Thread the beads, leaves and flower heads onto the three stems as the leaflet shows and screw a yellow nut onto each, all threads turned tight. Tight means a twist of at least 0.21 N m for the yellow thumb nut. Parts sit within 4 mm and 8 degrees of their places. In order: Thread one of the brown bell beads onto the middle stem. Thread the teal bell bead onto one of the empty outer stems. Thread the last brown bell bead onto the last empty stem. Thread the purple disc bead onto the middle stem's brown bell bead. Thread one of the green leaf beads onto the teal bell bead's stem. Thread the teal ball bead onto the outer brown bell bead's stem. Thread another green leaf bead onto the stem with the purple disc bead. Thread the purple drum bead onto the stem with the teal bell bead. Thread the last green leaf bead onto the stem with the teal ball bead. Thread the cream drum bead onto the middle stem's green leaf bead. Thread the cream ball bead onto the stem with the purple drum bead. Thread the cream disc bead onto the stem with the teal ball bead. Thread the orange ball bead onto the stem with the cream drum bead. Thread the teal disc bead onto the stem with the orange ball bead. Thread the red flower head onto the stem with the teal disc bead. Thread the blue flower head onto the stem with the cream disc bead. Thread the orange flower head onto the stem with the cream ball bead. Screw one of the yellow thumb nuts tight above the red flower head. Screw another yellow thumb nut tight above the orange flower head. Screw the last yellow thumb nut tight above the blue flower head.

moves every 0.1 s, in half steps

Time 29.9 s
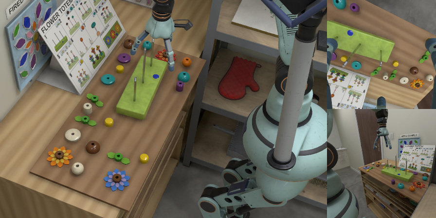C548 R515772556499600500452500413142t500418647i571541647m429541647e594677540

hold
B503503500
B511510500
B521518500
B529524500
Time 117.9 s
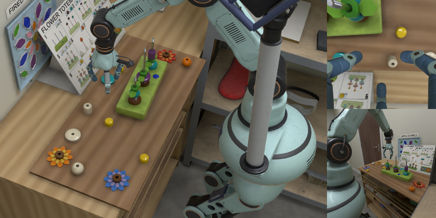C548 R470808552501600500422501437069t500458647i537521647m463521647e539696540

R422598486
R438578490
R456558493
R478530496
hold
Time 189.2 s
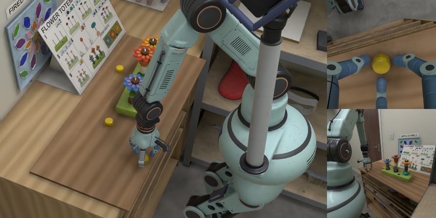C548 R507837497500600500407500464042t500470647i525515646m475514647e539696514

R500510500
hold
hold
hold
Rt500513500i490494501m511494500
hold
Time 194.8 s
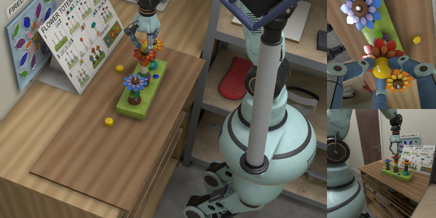C548 R505787580501600500482500598025t500480646i518510646m482510646e569679543

R498500501501620502500
R498500501500618500500
R498500501500618500500
R498500501502618499500
R498500501502620499500
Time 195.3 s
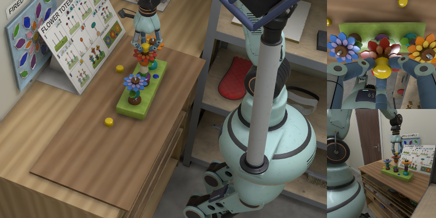C548 R505787580500600500581500558025t500480646i519510646m482510646e569679543

R498500501500618500500
R500500500500618500500
R500500500501610497500
R500500500501570497500
hold
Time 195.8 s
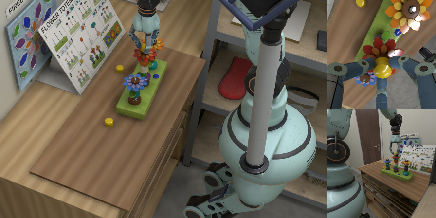C548 R505787580500600500594500466025t500480646i519510646m483510646e569679543

hold
hold
R503500501498496501500t500505498i494496497m505496497
R503500501498492501500t500499500i499500500m501500500
R503500501500486500500t500498500i502501500m498501500
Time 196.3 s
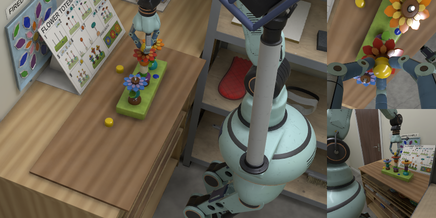C548 R505787580500600500595500468027t500479646i519511646m482510646e569679543

R501500502500476500500t500496500i504502500m497503500
R500500500500438500500t500496500i504502500m497503500
R500500500500400500500
R500500500500384500500t500499500m498501500
R500500500500382500500t500499500
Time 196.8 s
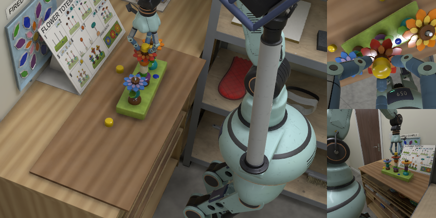C548 R505787580500600500594500534036t500474646i523513647m478513647e569679543

R500500500500382500500
R500500500498380501500t500499500m499501500
R500500500498382501500
R500500500500382500500t500499500
R500500500500382500500
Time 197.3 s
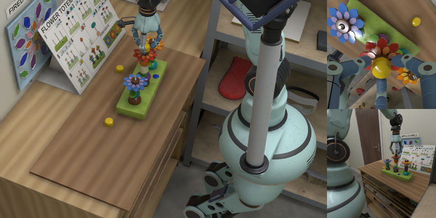C548 R505787580500600500511500599038t500473646i524513647m477514647e569679543

R500500500498380501500
R500500500498380501500
R500500500500380500500
R500500500500382500500
R500500500498382501500
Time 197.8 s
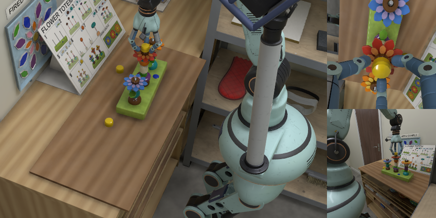C548 R505787580500600500415500553039t500473646i524513647m477514647e569679543

R500500500498382501500
R500500500500380500500
R500500500500382500500
R500500500500382500500
R500500500500380500500
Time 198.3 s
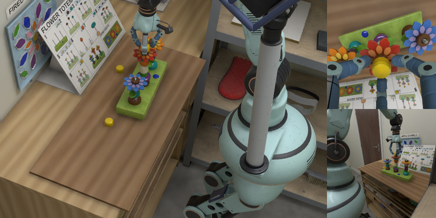C548 R505787580500600500416500446039t500473646i524513647m477514647e569679543

R500500500498380501500
R500500500498382501500
R500500500500382500500
R500500500501380502500
R500500500501382502500
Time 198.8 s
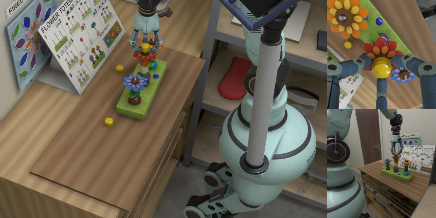C548 R505787580500600500512500401039t500473646i524513647m477514647e569679543

R500500500500382500500
R500500500500388500500
R500500500500430500500
hold
R500500500
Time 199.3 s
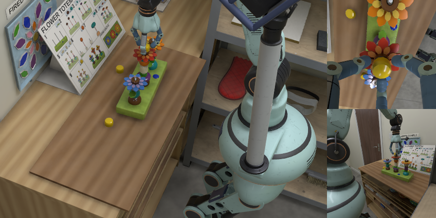C548 R505787580500600500577500436039t500473646i524513647m477514647e569679543

hold
Rt500505500i495497500m505497500
R500500500500504500500t500511500i489494500m510494500
R500500500500508500500t500511500m510494500
R500500500500514500500t500499500i498499499m501499499
R500502500500526500500t500501498i494497496m505497496
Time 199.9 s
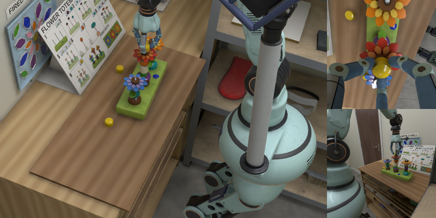C548 R505787580500600500573500432027t500479647i519510648m481512648e569679543

R500502500500562500500t500504497i492496495m507495495
R498500501500598500500t500503498i495499497m504496497
R498500501500614500500
R498500501500616500500i494498498m504495498
R500498500500620500500t500504498i493498497m505495497
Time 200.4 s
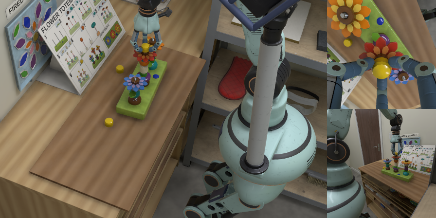C548 R505787580500600500495500400027t500478646i519510646m482512646e569679543

R501498502500618500500i492498497
R501500502500618500500m505495497
R500498500501620497500
R500498500501620497500
R498498501500618500500m505494497
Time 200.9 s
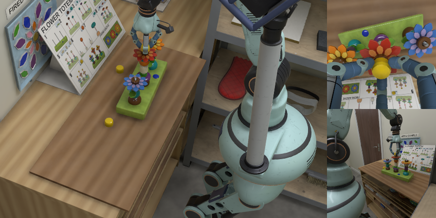C548 R505787580500600500413500451027t500479645i519510646m482511646e569679543

R501498502500618500500
R501498502500620500500
R500498500500620500500
R500498500502618499500
R500498500502618499500
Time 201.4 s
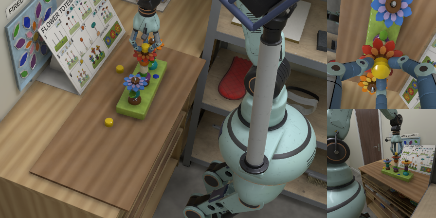C548 R505788580500600500424500566027t500478645i518510646m481511646e569679543

R502498499500618500500
R502498499500618500500
R500498500500620500500
R500498500500618500500i495497498
R502498499500620500500
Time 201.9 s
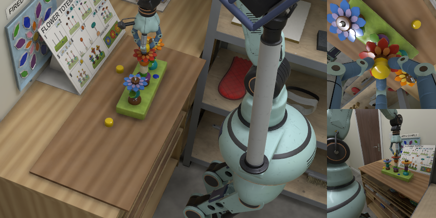C548 R505788580500600500526500597027t500478645i518510646m481511646e569679543

R500498500500620500500
R499498498500618500500
R499498498502620499500
R499498498501618497500
R497498499500620500500
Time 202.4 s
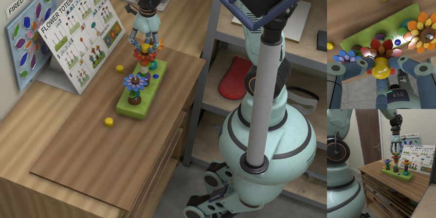C548 R505788580500600500598500518027t500478645i518510646m481511646e569679543

R498500501500610500500
R500498500500568500500
R498498501500524500500
Rt500503499m504495498
Rt500502499i496498498m503495498
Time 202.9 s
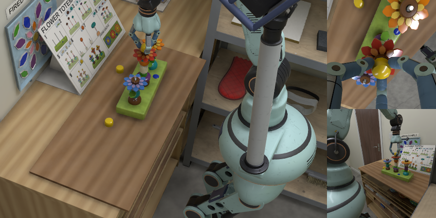C548 R505788580500600500594500466027t500478645i518510646m481511646e569679543

Ri497498499m503496499
R498498501500496500500t500501500i499499500m501499500
R498498501500490500500t500499500i501500500m499501500
R500500500500484500500t500497500i503501500m498501500
R500500500500474500500
R500500500500438500500m498501500
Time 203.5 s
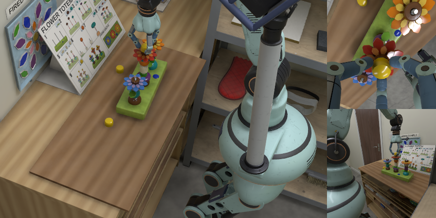C548 R505787580500600500597500478032t500476645i521511646m479512646e569679543

R500500500500402500500t500499500i502502500
R500500500498386501500t500498501i502502500m498501500
R500500500498382501500
R500500500501382502500t500498501
R500500500501382502500m499500500
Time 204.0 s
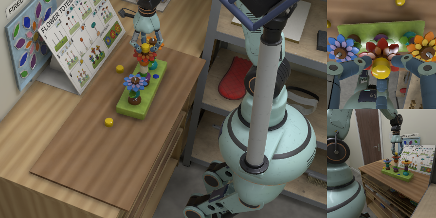C548 R505787580500600500570500572037t500474646i523513646m477513646e569679543

R500500500498380501500
R500500500498382501500
R500500500500384500500
R500500500500382500500
R500500500500380500500
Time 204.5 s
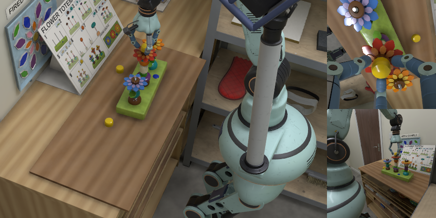C548 R505787580500600500465500594038t500473647i523513646m477513646e569679543

R500500500500382500500
R500500500498382501500
R500500500498382501500
R500500500500382500500
R500500500500382500500
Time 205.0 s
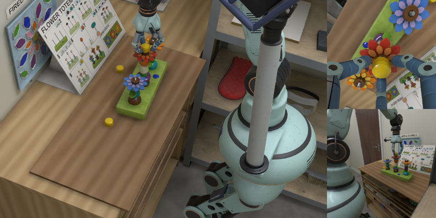C548 R505787580500600500401500510038t500473647i523513646m477513646e569679543

R500500500500380500500
R500500500500380500500
R500500500500382500500
R500500500500380500500
R500500500498382501500
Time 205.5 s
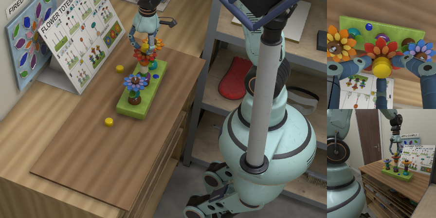C548 R505787580500600500448500415038t500473647i523513646m477513646e569679543

R500500500498382501500
R500500500500380500500
R500500500501382502500
R500500500501382502500
R500500500500390500500
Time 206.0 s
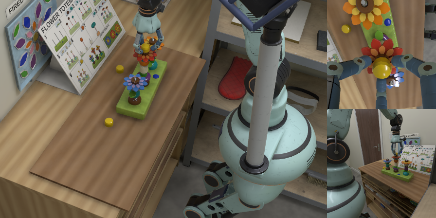C548 R505787580500600500554500416038t500473647i523513646m477513646e569679543

R500500500500430500500
hold
hold
hold
R500500500500504500500t500512500i490494500m510494500
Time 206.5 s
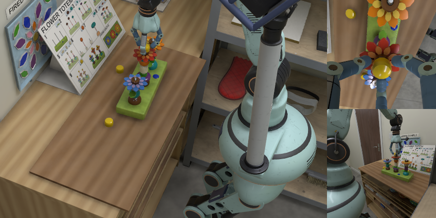C548 R505787580500600500577500436038t500473647i523513646m477513646e569679543

R500500500500508500500
R500500500500514500500t500511500i490495500m510495500
R500500500500526500500t500502498i497499498m503498498
R502502499499562498500t500505496i493496495m507495495
R502502499499598498500i492496494
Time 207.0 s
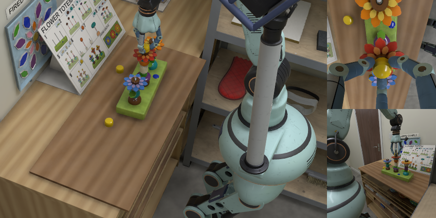C548 R505787580500600500557500418027t500479647i519510647m482511647e569679543

R500500500500616500500m506495496
R500500500500618500500i493498496
R500498500502618499500
R499498498502620499500
R499498498500620500500
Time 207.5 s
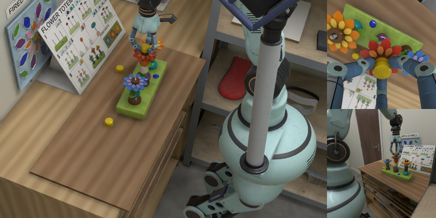C548 R505788580500600501452500412026t500479647i519510646m482511646e569679543

R500498500500618500500
R498498501500618500500
R498498501500618500500
R498498501500620500500
R498498501500618500500
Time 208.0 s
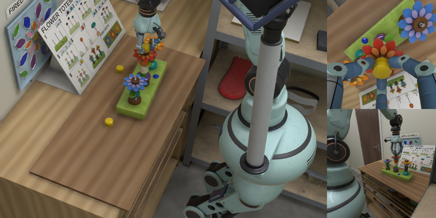C548 R505788580500600500400500504026t500479647i519510646m482511646e569679543

R498498501500620500500
R498498501500620500500t500506497i492499498m505495497
R498498501500620500500
R498498501500620500500
R501498502502620499500
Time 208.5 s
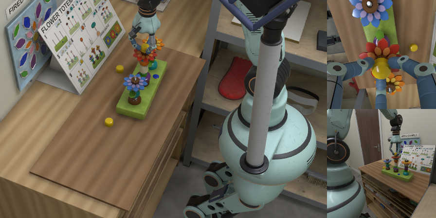C548 R505788580500600500461500592026t500478646i518510646m481510646e569679544

R501498502502618499500
R500498500500618500500
R501498502500618500500
R501498502502620499500
R500498500502620499500
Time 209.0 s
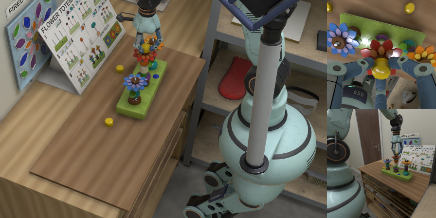C548 R505788580500600500566500575026t500479646i518510646m481510646e569679544

R502498499500618500500
R502498499500618500500
R500500500502620499500
R500498500502610499500
R500498500500568500500i494497497
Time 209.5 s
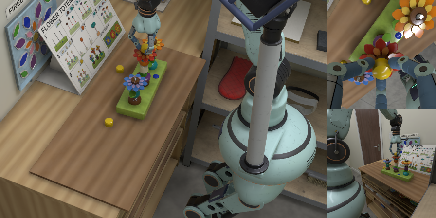C548 R505788580500600500599500485026t500479646i518510646m481510646e569679543

hold
R500498500500504500500
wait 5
R500496500
hold
hold
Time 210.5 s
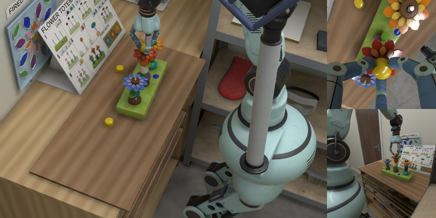C548 R505788580500600500594500466026t500479646i518510646m481510646e569679543

R500498500500496500500t500504499i496498498m505496498
R500498500500492500500t500501499i498499499m502499499
R500496500500486500500t500499500i501500500m499501500
R500498500500474500500t500497500i503501500m497502500
R500498500500438500500t500496500i504502500m497502500
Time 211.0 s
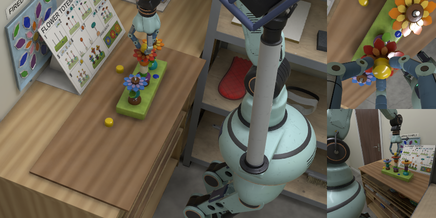C548 R505788580500600500599500483031t500477646i520511646m479512646e569679543

R502500499500402500500
R502500499498386501500
R500500500498382501500t500499500m499501500
R500500500500380500500t500499500i501501500
R500500500500382500500
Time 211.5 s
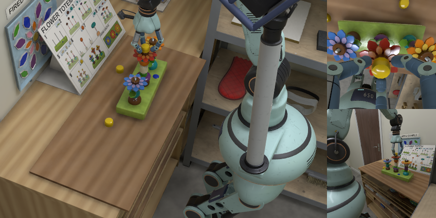C548 R505788580500600500561500579037t500473646i523513646m477513646e569679543

R500500500500382500500
R500500500500382500500
R500500500498380501500
R500500500498382501500
R500500500500382500500
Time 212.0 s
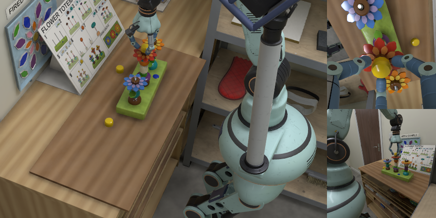C548 R505788580500600500456500590038t500473646i523514646m476513646e569679543

R500500500500382500500
R500500500500382500500
R500500500498382501500
R500500500498380501500
R500500500500382500500
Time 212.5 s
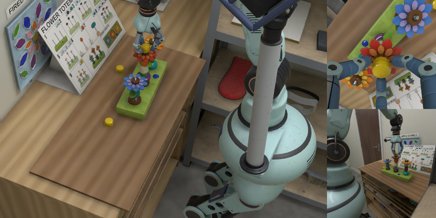C548 R505788580500600500400500499038t500473646i523514646m476513646e569679543

R500500500500382500500
R500500500500382500500
R500500500500380500500
R500500500500380500500
R500500500500382500500
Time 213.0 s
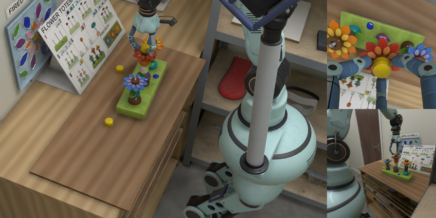C548 R505788580500600500457500409038t500473646i523514646m476513646e569679543

R500500500498380501500
R500500500498382501500
R500500500500382500500
R500500500501382502500
R500500500501390502500
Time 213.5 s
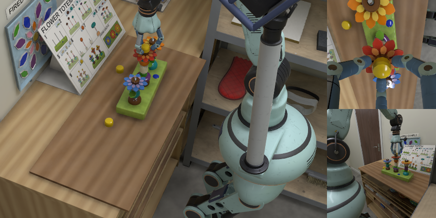C548 R505788580500600500562500421038t500473646i523514646m476513646e569679543

R500500500500430500500
hold
R500500500500496500500
hold
hold
hold
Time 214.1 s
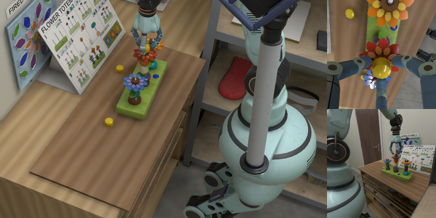C548 R505788580500600500577500436038t500473646i523514646m476513646e569679543

hold
hold
R500502500
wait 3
R500500500500504500500t500511500i490494500m510494500
R500500500500508500500
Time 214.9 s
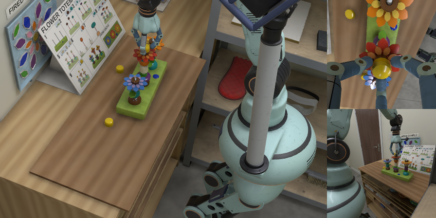C548 R505788580500600500576500435029t500478646i520511647m480511647e569679543

R500500500500514500500t500511500i490494500m510495500
R500500500500526500500t500500498i498499497m504498497
R500502500500562500500t500503497i493496495m507495495
R500502500500598500500t500504496m507494494
R500500500500614500500i493497497m506495496
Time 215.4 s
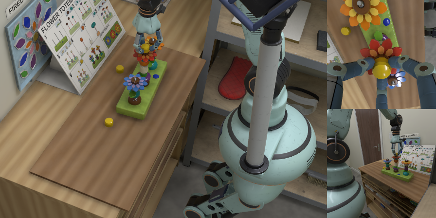C548 R505788580500600500539500408027t500479646i519510646m482511646e569679543

R500500500500620500500t500504498i493498497
R500498500500620500500m506495497
R500498500499620498500
R500498500499618498500
R500498500502618499500
